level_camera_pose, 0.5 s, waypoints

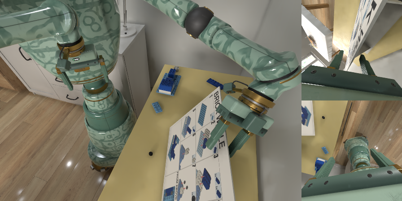R -236 374 436, 0 100 0, -97 0 -26, 110. L 144 404 199, -51 75 -43, 86 50 -14, 50. Base. Camera 646, -5 74 67, 100 7 0
R441593359500600500403500474110 L536601300449575457586550486050 B500500500

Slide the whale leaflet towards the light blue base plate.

R441594359 L536601300449575457586550486000
